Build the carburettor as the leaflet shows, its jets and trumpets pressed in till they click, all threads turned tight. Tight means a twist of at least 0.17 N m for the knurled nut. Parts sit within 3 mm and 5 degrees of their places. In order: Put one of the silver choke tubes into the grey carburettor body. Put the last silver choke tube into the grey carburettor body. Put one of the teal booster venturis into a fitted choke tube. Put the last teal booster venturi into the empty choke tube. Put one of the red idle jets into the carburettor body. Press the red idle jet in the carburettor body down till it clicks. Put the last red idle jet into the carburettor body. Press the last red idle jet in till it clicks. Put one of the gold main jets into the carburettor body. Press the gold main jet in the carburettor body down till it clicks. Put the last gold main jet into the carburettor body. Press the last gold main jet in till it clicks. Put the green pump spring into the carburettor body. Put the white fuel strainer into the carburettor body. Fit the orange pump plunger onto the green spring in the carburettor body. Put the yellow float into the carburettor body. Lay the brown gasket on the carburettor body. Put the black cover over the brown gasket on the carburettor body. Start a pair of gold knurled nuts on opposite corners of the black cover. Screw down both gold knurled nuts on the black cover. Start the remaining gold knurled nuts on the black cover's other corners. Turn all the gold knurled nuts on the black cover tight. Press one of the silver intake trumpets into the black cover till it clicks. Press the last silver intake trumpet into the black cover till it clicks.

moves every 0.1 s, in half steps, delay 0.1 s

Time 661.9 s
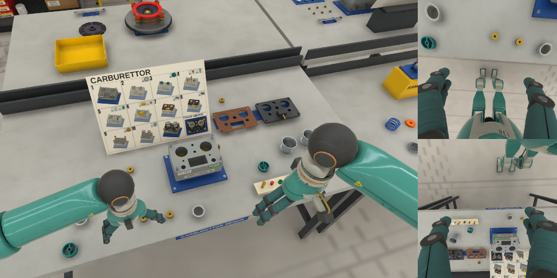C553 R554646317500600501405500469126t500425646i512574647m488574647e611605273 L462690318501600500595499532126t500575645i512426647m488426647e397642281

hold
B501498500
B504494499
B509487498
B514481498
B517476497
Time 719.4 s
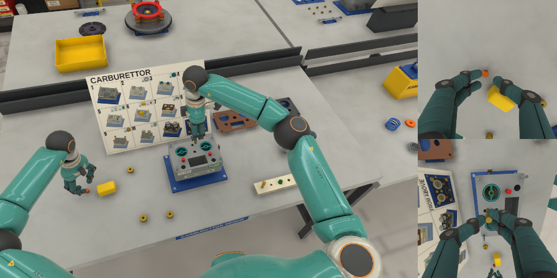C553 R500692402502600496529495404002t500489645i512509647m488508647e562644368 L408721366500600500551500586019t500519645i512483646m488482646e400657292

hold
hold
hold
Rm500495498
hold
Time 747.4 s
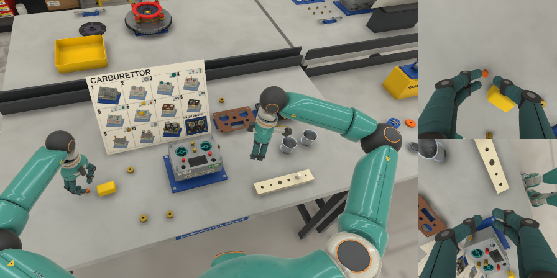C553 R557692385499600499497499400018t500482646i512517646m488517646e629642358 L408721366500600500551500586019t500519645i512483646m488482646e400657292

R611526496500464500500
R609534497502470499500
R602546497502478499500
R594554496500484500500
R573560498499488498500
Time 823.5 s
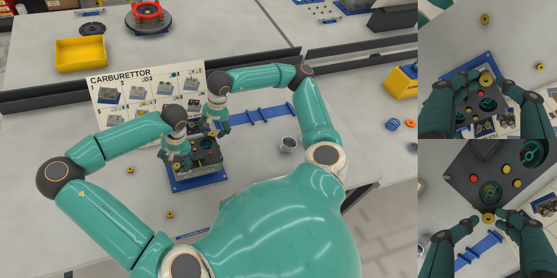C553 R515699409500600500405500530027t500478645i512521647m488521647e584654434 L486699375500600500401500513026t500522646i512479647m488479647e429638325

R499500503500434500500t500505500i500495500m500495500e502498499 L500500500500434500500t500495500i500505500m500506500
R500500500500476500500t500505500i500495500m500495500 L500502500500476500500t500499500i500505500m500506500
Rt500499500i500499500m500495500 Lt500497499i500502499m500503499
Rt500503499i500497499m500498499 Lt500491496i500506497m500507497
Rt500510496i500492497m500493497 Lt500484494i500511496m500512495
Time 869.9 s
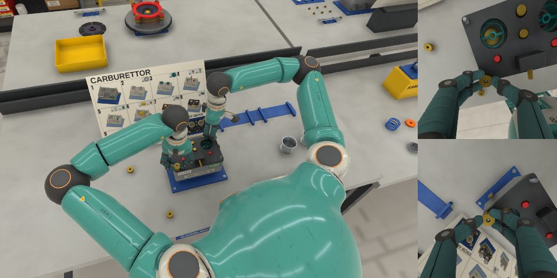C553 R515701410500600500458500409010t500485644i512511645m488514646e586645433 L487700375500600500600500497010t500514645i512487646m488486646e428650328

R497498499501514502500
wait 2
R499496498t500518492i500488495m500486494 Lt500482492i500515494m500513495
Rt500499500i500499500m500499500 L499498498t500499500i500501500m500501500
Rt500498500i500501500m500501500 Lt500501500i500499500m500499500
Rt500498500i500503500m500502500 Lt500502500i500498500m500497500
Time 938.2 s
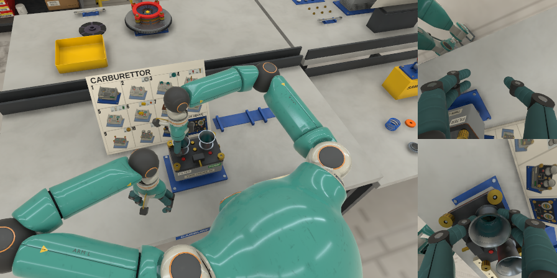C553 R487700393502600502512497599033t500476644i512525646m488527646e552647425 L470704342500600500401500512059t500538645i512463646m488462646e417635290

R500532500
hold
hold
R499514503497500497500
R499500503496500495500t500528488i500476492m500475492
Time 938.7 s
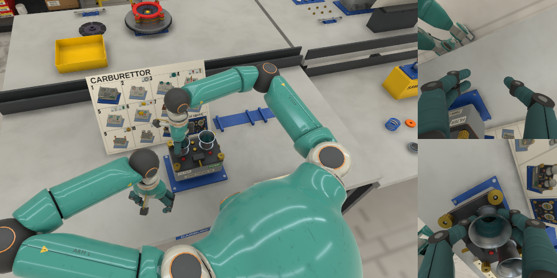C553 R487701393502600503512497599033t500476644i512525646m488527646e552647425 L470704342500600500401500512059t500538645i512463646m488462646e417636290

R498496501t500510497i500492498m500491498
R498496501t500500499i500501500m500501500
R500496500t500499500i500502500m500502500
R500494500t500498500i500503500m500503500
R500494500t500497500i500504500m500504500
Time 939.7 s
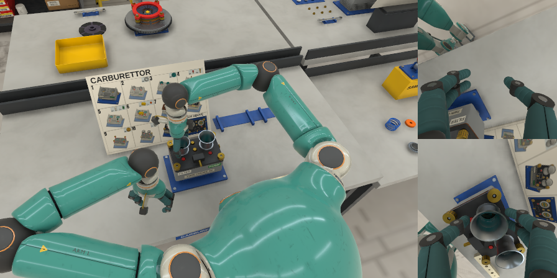C553 R487695394504600501512499599062t500460645i512539646m488540646e552644424 L470704342500600500401500512059t500538645i512463646m488462646e417635290

R516420528e524452501
R530414553e547434505
R542426578e567444511
R551444594498500501500e576464517
R556458600e579474513
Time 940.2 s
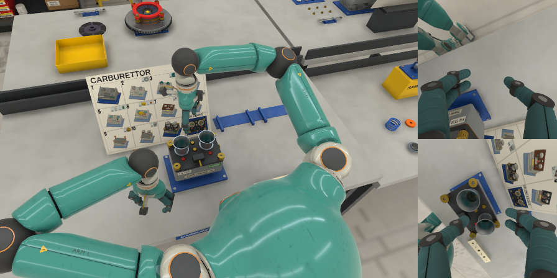C553 R495676407503600501512499599063t500459645i512539646m488540646e561632425 L470704342500600500401500512059t500538645i512463646m488462646e417636290

R558470604499500503500e574486513
R558482604e564502513
R556488605499500503500e556504510
R549498594
R544502581
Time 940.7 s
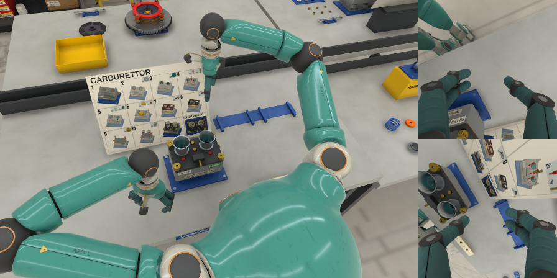C553 R511669436501600499512501599063t500459645i512539646m488540646e581630429 L470704342500600500401500512059t500538645i512463646m488462646e417636290

R532506556
R519510536
R508508519
hold
hold
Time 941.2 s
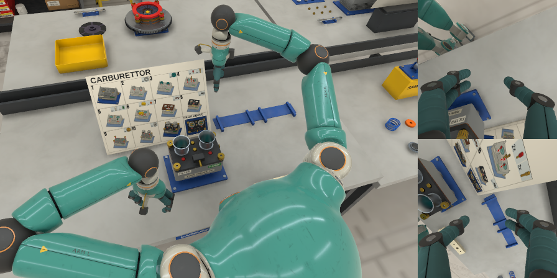C553 R518671447501600499512501599063t500459645i512539646m488540646e587632430 L470704342500600500401500512059t500538645i512463646m488462646e417636290

hold
hold
hold
R499500498
hold
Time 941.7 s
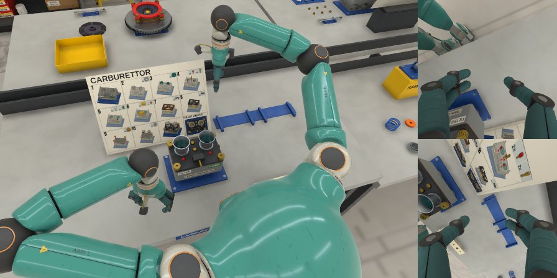C553 R518671447501600499512501599063t500459645i512539646m488540646e587632430 L470704342500600500401500512059t500538645i512463646m488462646e417636290

hold
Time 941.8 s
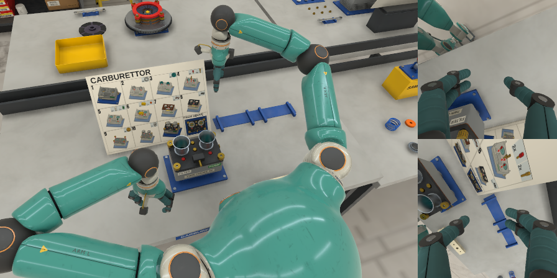C553 R518671447501600499512501599063t500459645i512539646m488540646e587632430 L470704342500600500401500512059t500538645i512463646m488462646e417636290

hold
hold
hold
hold
hold
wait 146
done
